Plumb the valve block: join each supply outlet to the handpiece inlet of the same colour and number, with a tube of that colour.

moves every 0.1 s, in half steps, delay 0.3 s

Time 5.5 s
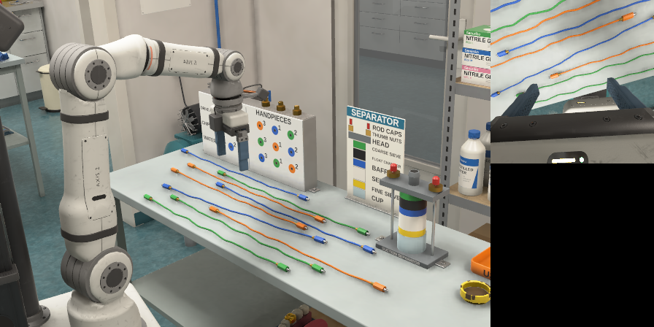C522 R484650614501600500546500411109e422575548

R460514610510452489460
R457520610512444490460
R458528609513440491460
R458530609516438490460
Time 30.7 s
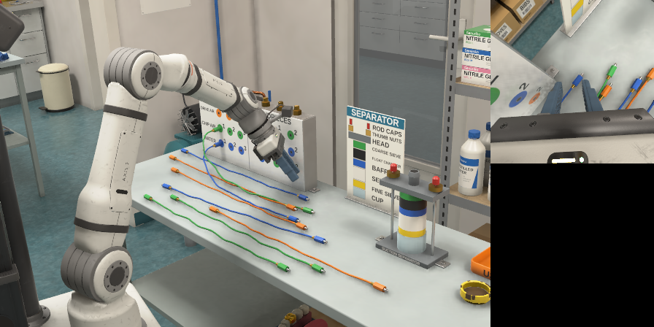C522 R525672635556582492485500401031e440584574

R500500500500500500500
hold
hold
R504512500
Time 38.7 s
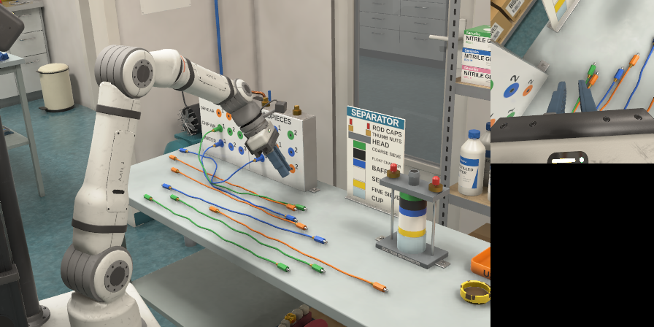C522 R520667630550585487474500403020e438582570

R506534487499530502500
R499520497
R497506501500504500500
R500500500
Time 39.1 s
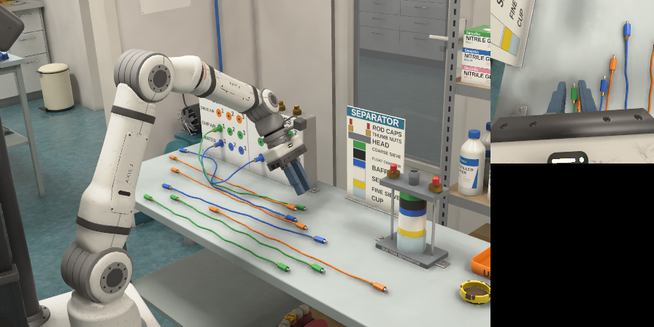C522 R528674617540587470439500420020e446586573

hold
R500502500
R500516500
R501532498
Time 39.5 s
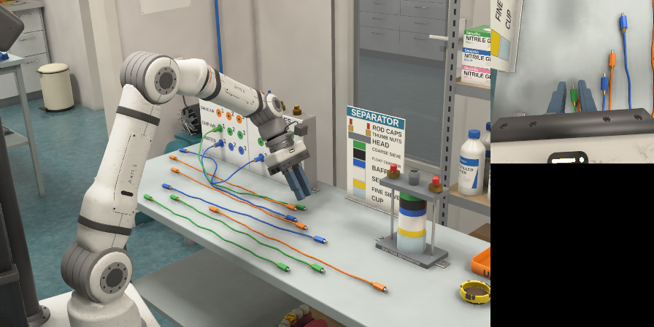C522 R528677617538587467434500424020e448587575

R503538499
R500534500
R492522507
R485510513
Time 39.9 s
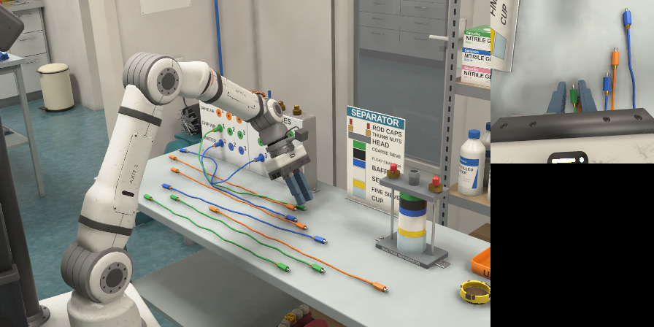C522 R528681616538587467435500424020e449588576

R479500516
R480500515
R488500510
hold
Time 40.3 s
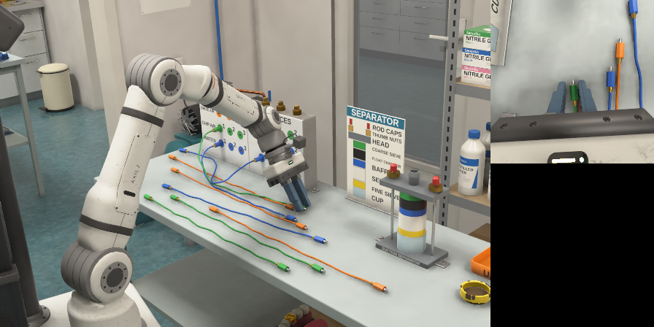C522 R526685618538587467435500424020e450589578

hold
hold
R500500500500500500481
hold
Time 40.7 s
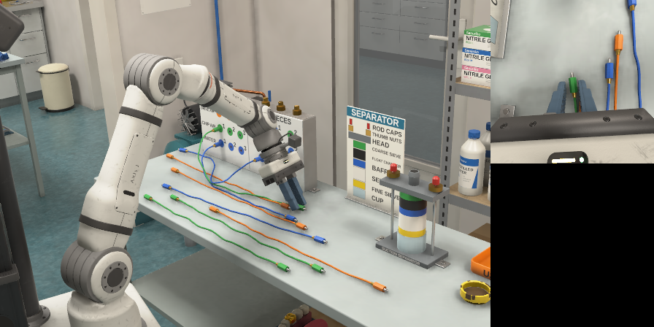C522 R524685620538587467435500424020e449589579

hold
hold
hold
hold
R500478500500492500500
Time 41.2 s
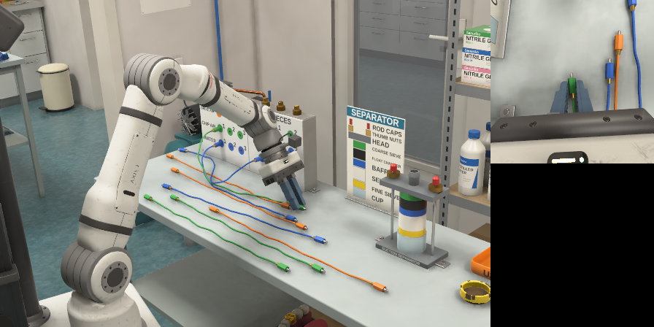C522 R524685620538587467435500424012e449589579

R499456502500482500500
R492434512501468498500
R484430523500454500500
R469448541500444500500
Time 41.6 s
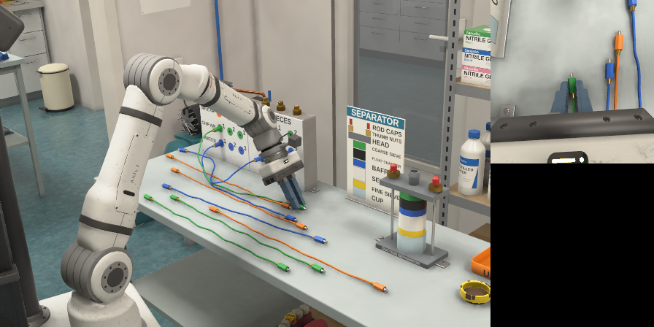C522 R524684620538587468436500423012e448588578

R458472555500440500500
R449488564500438500500
R449490564502438501500
R448490561502438501500
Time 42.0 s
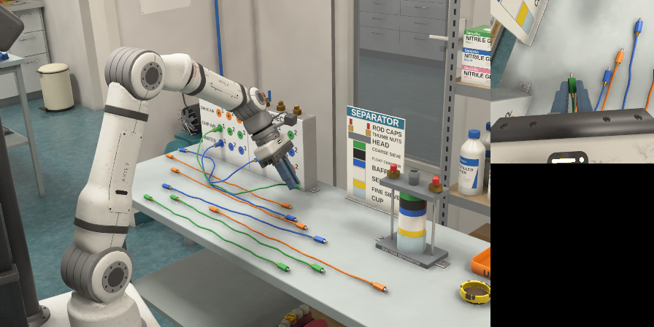C522 R521671624546587481461500408012e440583571

R449492564502438501500
R446492565500438500500
R450494562500438500500
R465504558500438500500
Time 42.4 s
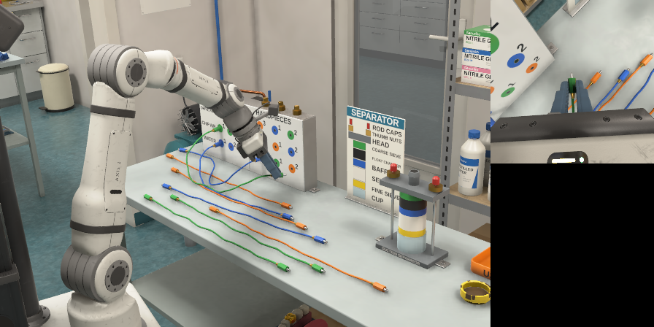C522 R511669637550586502504500400012e433580567

R485516553502442501500
R502524537502456501500
R509524522500472500500
R508514511500486500500
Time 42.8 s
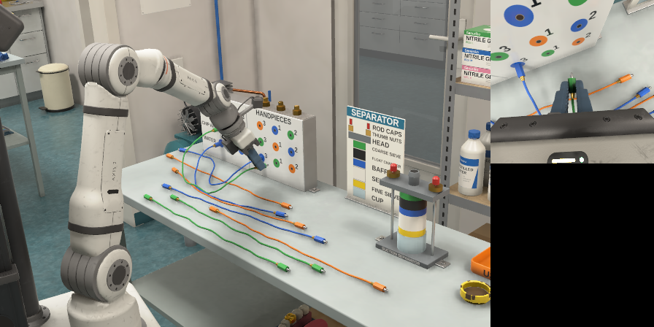C522 R501668650545586523546499411012e431579565

hold
hold
hold
R513500511
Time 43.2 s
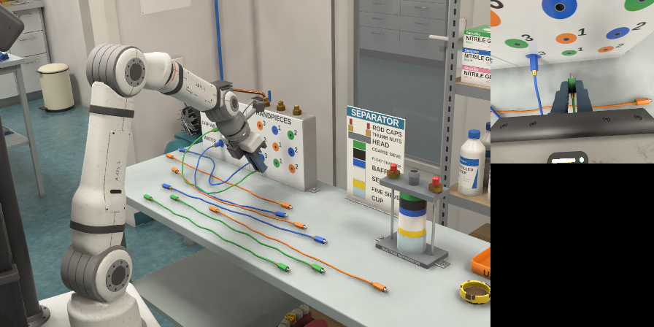C522 R502673656539586533565500424012e433580568

R525500521500498500500
R530500526
R525498521
R522498519
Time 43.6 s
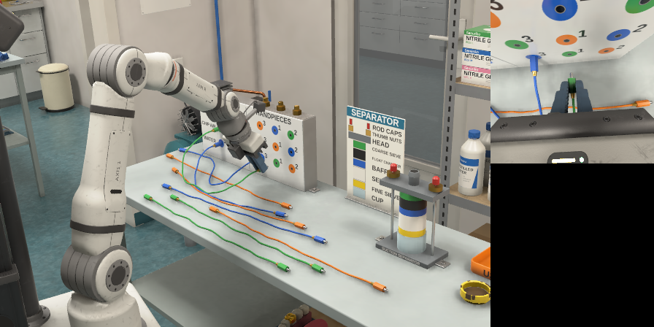C522 R503672656539586533565500424012e434581568

R523502520503500499500
R526502519504500497500
R528502520504500495500
R528502520
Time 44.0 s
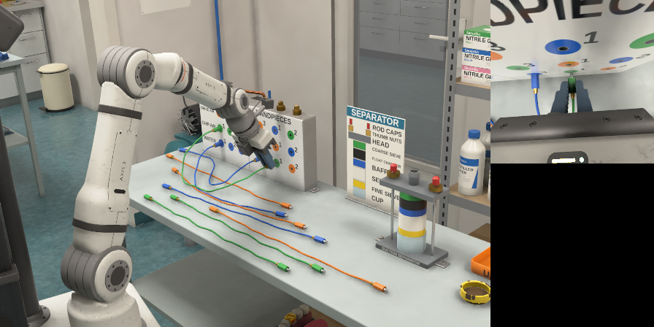C522 R508672661538586533566500425012e438583573

hold
hold
R514502511
R508500506502500496500
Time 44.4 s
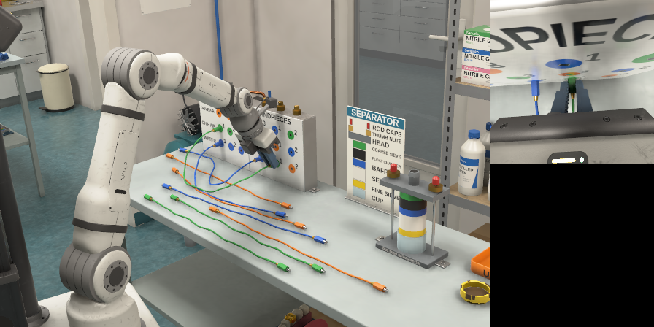C522 R510672662538587533566500425012e440584575

R502500501501500498500
R499500497
R497500496
R497500496500500500500
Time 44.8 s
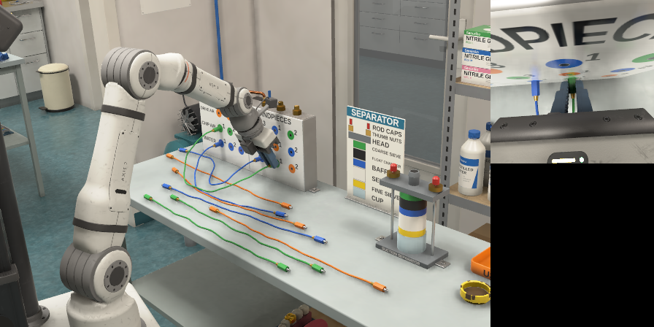C522 R510672662538586533566500425012e439584575

hold
hold
R497500496499500502510
R497500496499500502508
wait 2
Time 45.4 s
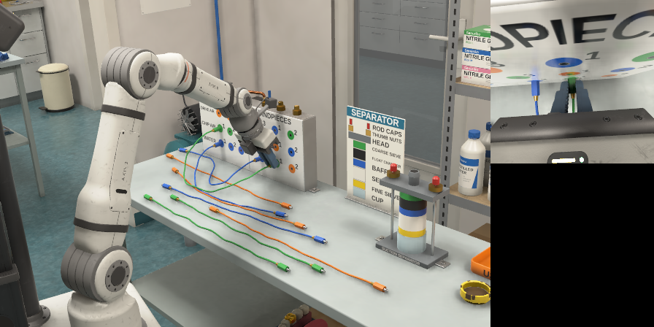C522 R510672662538586534566500425012e439584574

hold
hold
R491480491500510500500
R483462480498520499500
R477450464498536499500
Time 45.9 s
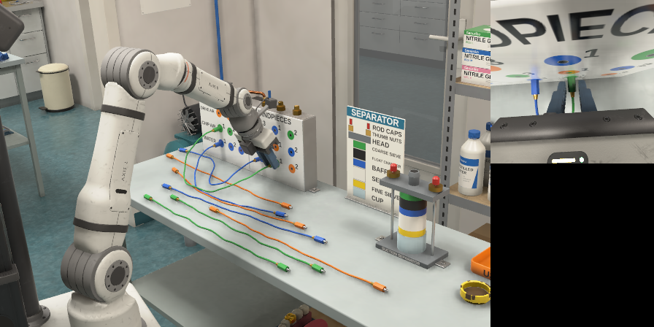C522 R510672662538586533566501425020e439584574

R482456451500550500500
R498476441500560500500
R511498436500562500500
R522514437498564499500
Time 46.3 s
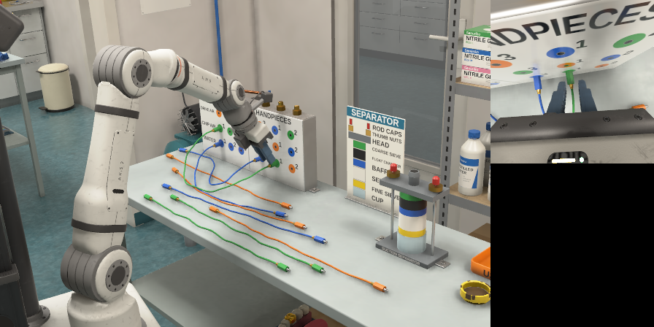C522 R507666658542587528555500416020e435582571

R524514438498566499500
R522514437500566500500
R520514436500566500500
R520514436500564500500
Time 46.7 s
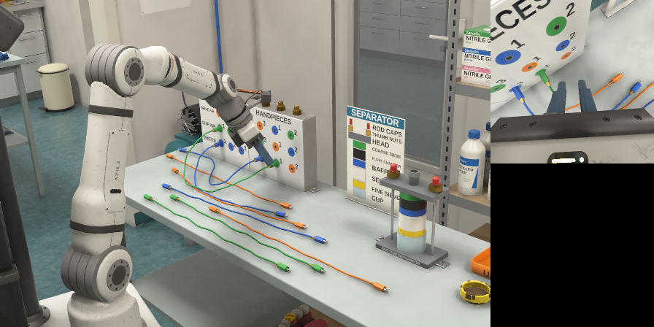C522 R508664646550586508515500401020e433580568

R518516440500564500500
R516528448499564502500
R510538461497560501500
R504542478498546499500
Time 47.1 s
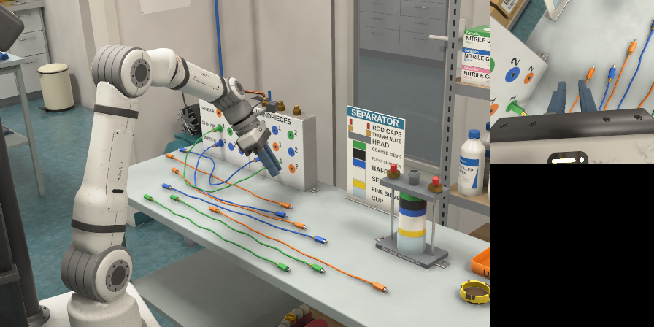C522 R512667633548587485470501405020e436582571

R500534491500532500500
R496520498500516500500
hold
hold
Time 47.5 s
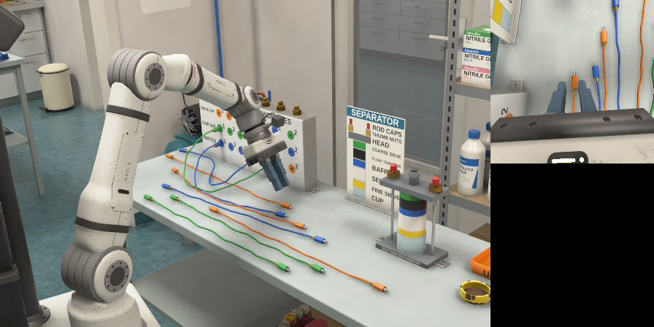C522 R515674625538587467435500424020e442585576

R500498500
R503502499
R504512495
R506522492500502500500
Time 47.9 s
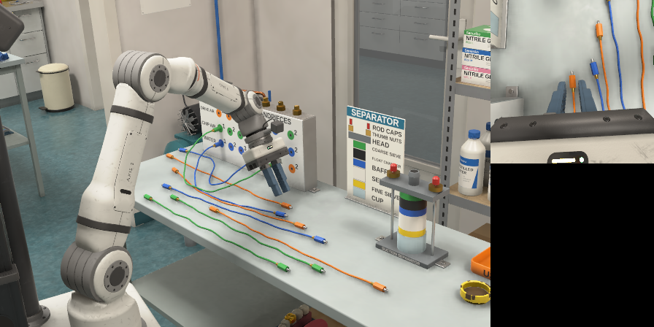C522 R514677625535587465429500429020e443587578

R505528494
R504528495
R501524498
R500520500
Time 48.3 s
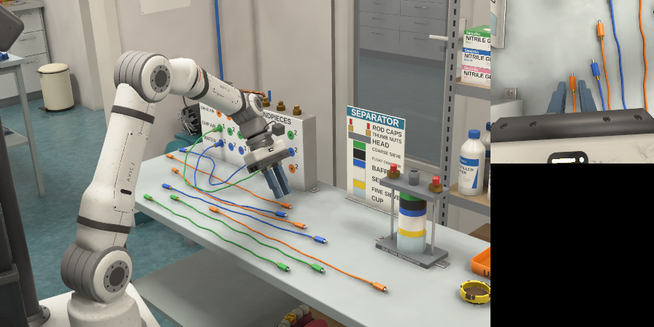C522 R515679624535587465429500429020e444587579

R500512500
hold
hold
R500500500500500500481
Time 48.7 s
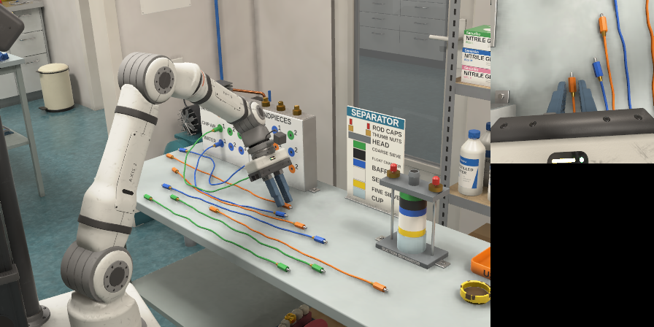C522 R516684623535587464429500430020e446588580

hold
hold
hold
hold
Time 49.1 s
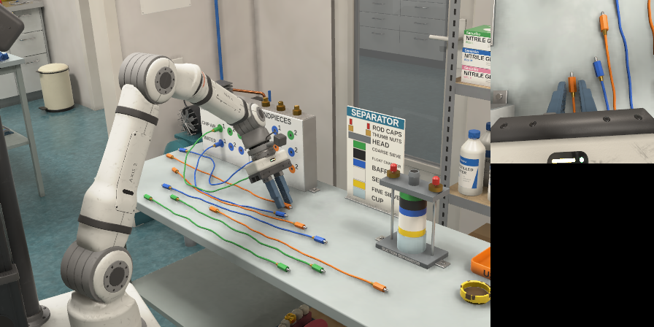C522 R516685623535587464429500430016e446589581

hold
R500478500500492500500
R499452502500480500500
R495428511501464498500
R489422522500450500500
R480434537500442500500
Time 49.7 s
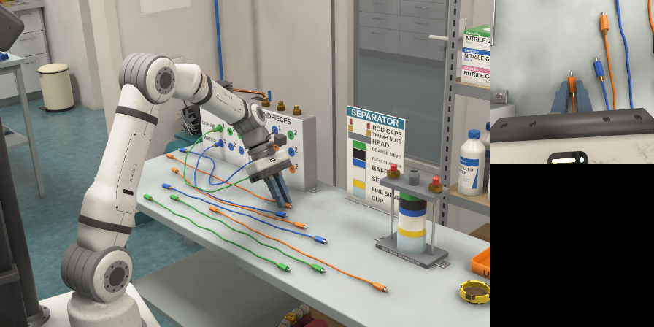C522 R516684624536587465430500428012e445588580

R472452549500438500500
R467466555500436500500
R466470557500434500500
R467468555502434501500
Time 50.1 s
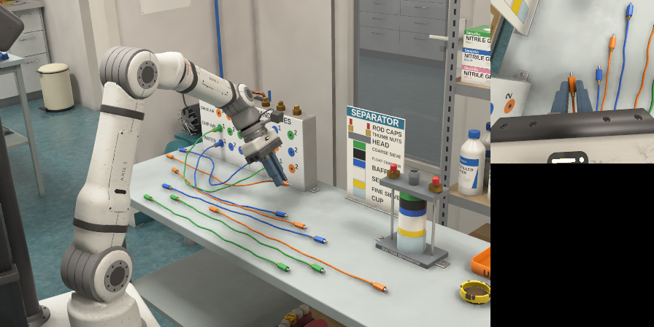C522 R514669627545587478456500410012e438582572

R464468556502436501500
R465468554503436499500
R467472555501436498500
R479486552500436500500
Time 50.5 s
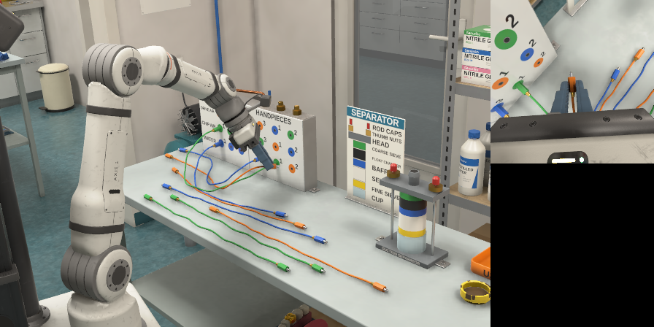C522 R507663639550586500500500400012e431579566

R492502549500438500500
R505516536502452501500
R511518523500468500500
R511514510500484500500
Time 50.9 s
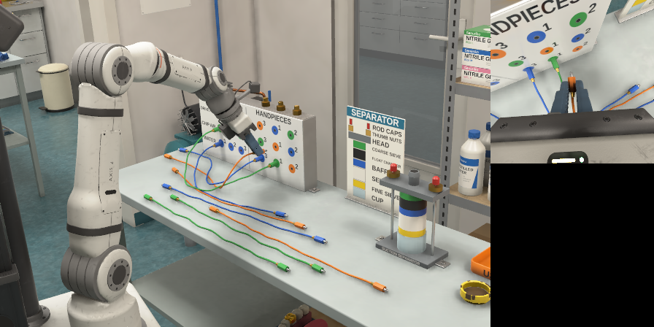C522 R500658650546586522544500410012e428578562

hold
hold
R498498499
hold
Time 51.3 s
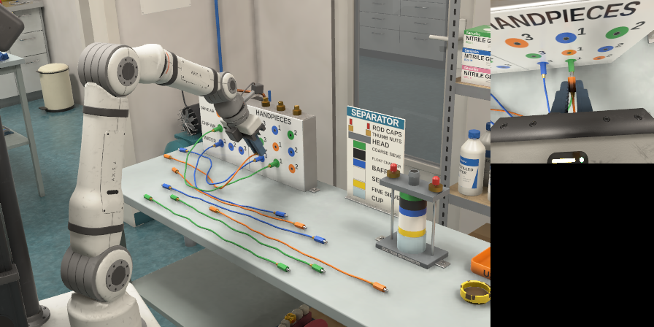C522 R502661655539586533565500424012e431579564

hold
R513500511
R526500524
R531500528
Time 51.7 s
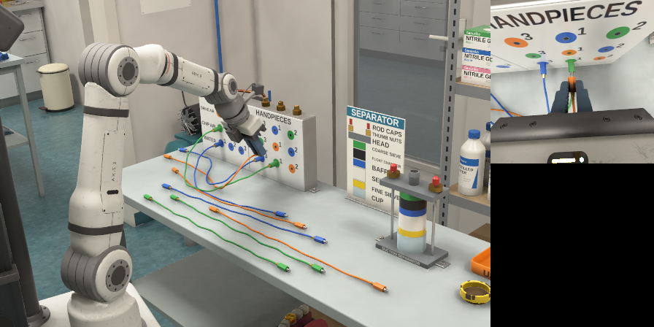C522 R502661655539586533565500424012e431579564

R526500524
R522498519501498498500
R522500519504498497500
R524502519504500495500
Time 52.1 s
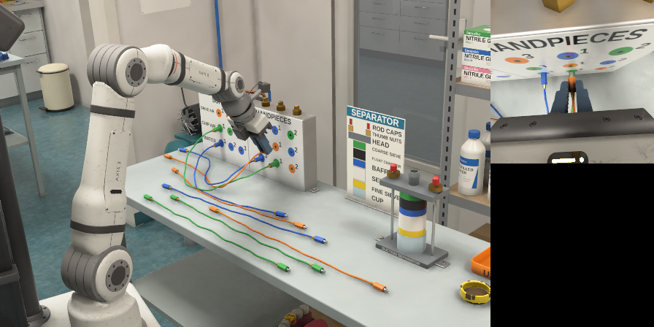C522 R507661659539586533565500424012e434580567

R529502523
R527502522
R523502518504500495500
hold
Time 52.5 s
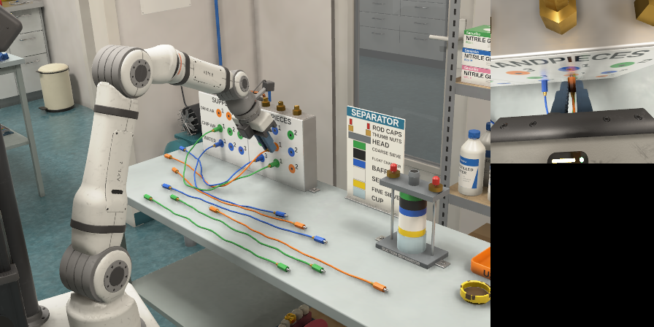C522 R509661662539586534565500424012e436582570

hold
R514502511504500495500
R508500506
R504500502502500496500
R498498499501500498500
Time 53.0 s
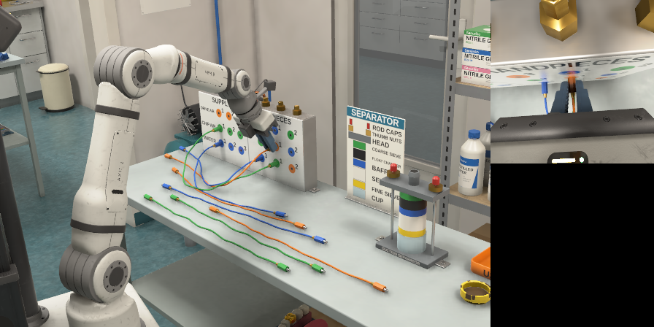C522 R510661662538586533565500424012e437582572

R496498498
R497498496500500500500
hold
hold
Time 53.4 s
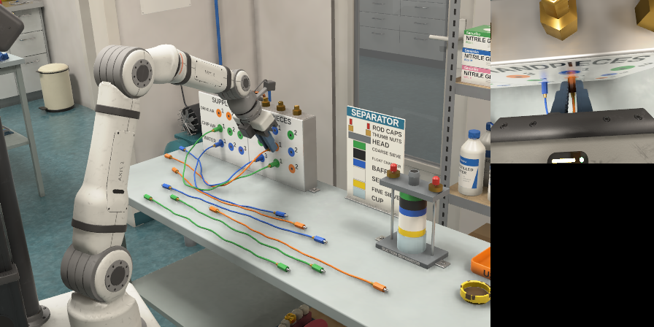C522 R510661662539586533565500424012e436582571

R497498496500500500510
R497498496500500500508
hold
R498498499
hold
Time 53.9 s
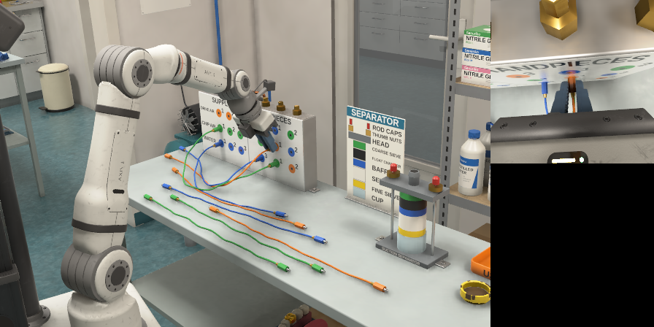C522 R510661662539586534565500424012e436582570

hold
hold
R491482491500508500500
R482464478500520500500
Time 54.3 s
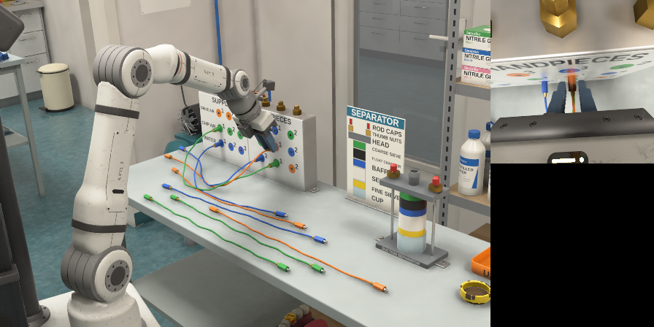C522 R509660662539586534565500424020e436582570

R478454454500536500500
R486462429500548500500
R506490405499558502500
R525518390499562502500
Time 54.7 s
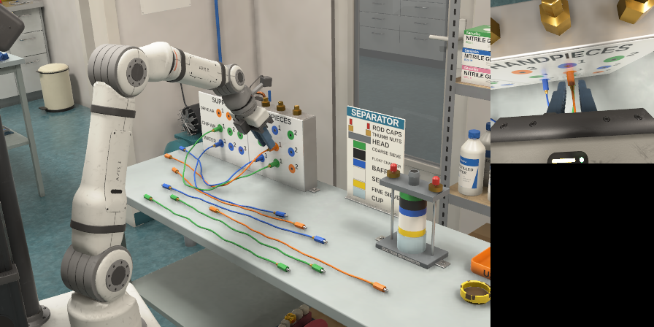C522 R507656659542586530558500419020e434581568

R537536382497566501500
R536538380497566501500
R534538381500564500500
R536538382500564500500
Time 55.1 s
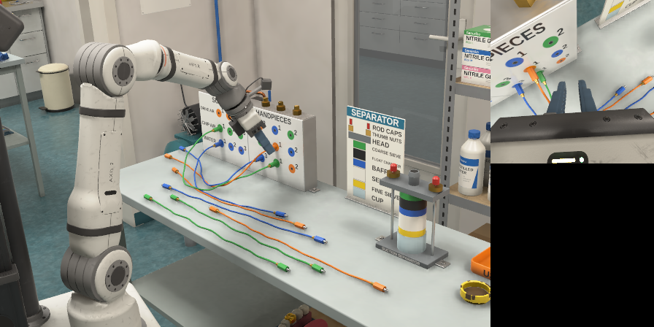C522 R509656639549586512521501402020e429578561

R536538382497564501500
R532538384497564501500
R525546403499564502500
R519552429500560500500
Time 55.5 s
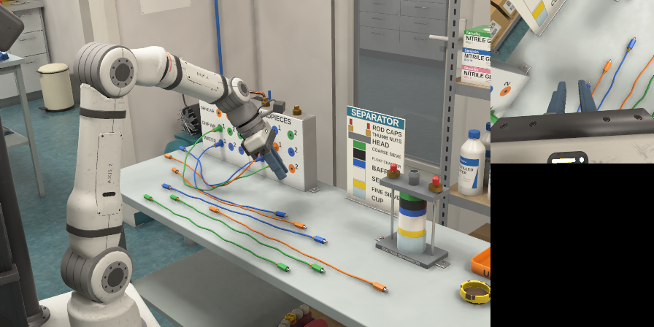C522 R516663615549586489476501403020e430578558

R509550462500546500500
R503538486498530499500
R497520496498516499500
hold
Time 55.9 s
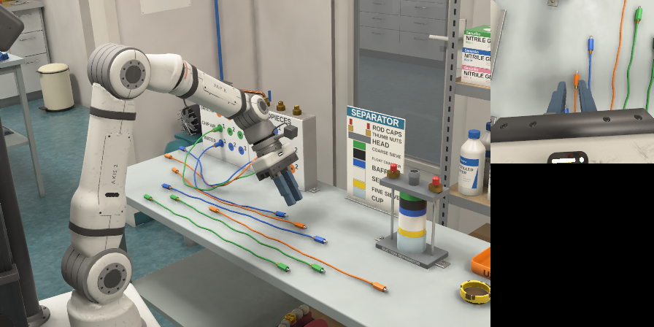C522 R521673598539587470438501421020e436579560

hold
hold
R504512497
R508526493502500501500
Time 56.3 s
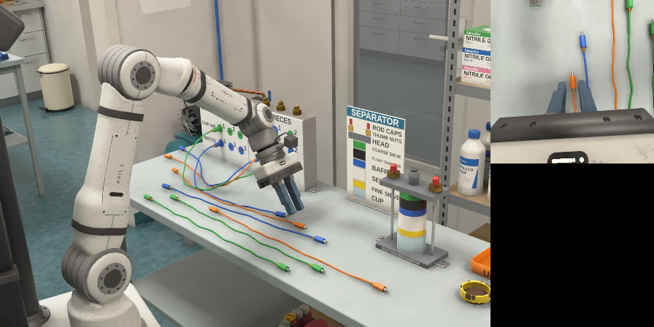C522 R521676597536586465431500428020e440581563

R508532493
R504528495
R501524498
R500522500
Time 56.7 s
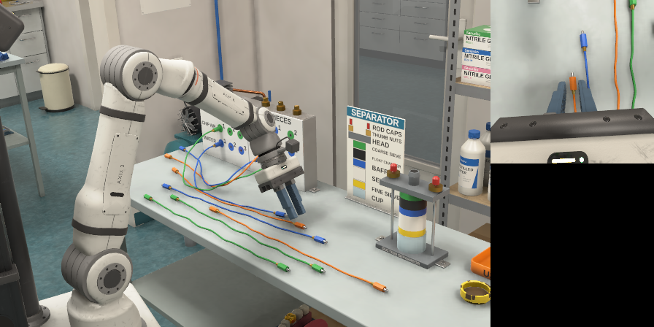C522 R522680596536587466431500428020e441581564

R500514500
hold
hold
R500500500500500500481
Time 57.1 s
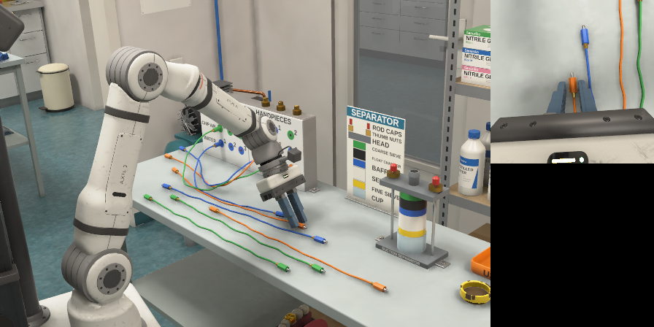C522 R522685596536587466431500428020e443582565

hold
hold
hold
hold
hold
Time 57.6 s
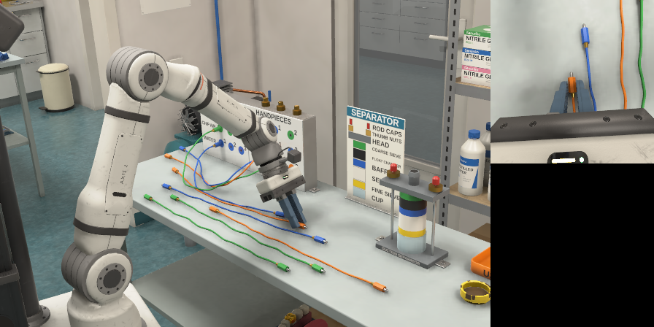C522 R522685596536587466431501428013e443582565

R500478500500492500500
R499454502500482500500
R495432515500464500500
R492430534500452500500
R484448559500442500500
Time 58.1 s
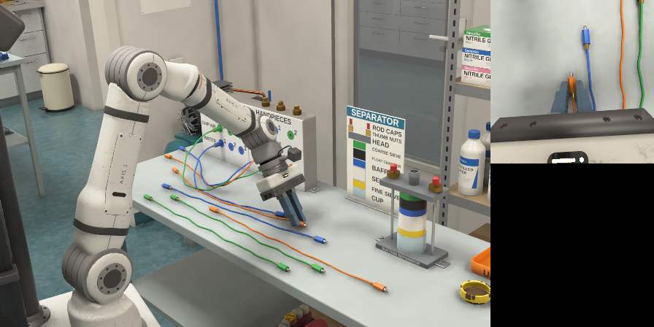C522 R522682596537587467433501425012e443582565

R478472576500438500500
R473490587500436500500
R472492589500436500500
R470492588502436501500
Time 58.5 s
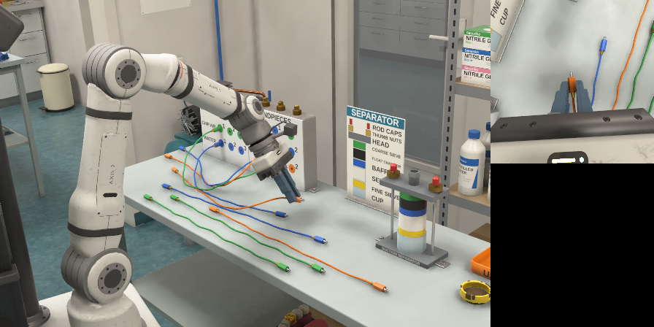C522 R520671604546587481463500407012e434578558

R470490588502436501500
R470490590502436501500
R473492587502436501500
R484506579502436501500
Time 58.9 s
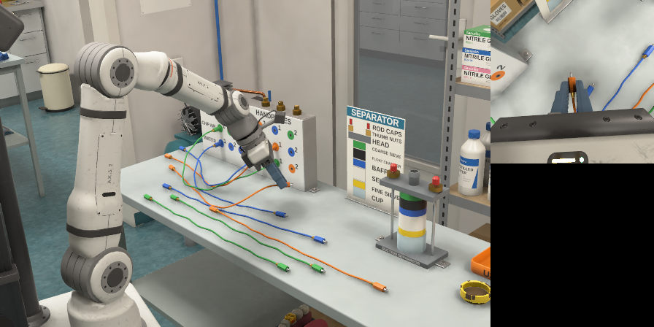C522 R514669622550587503507500400012e430578558

R497518565500440500500
R509524546501454498500
R511522528501468498500
R508514511
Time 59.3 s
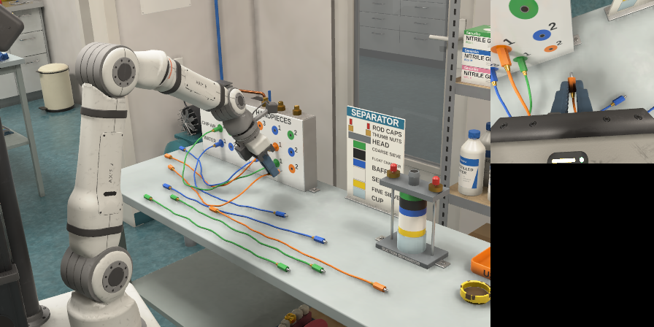C522 R510669639543587525549500413012e431578559

R504506502500494500500
hold
hold
R513500511
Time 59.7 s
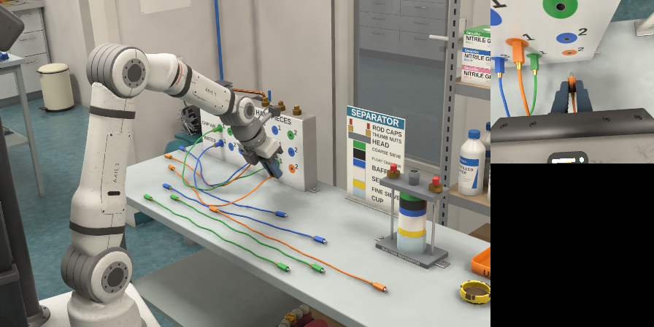C522 R512672644539586533565500424012e435579563

R527500522
R532500527
R526500524
R522498519503500499500
